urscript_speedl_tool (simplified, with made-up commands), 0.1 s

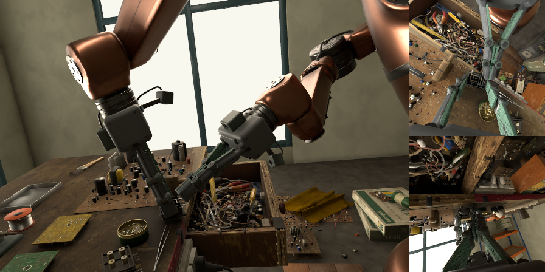R -57 225 499, -79 50 -36, 41 1 -91, 0. L -102 239 507, 26 96 7, 25 0 -97, 53. Camera 279, -3 25 97, 99 12 0

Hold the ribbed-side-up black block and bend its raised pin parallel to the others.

right: speedl(in_tool([0.020, 0.008, 0.010, 0.00, 0.00, 0.00]), a=5)
right: rq_move(255)
left: speedl(in_tool([0.000, 0.000, 0.000, 0.00, 0.00, 0.00]), a=5)
left: rq_move(172)
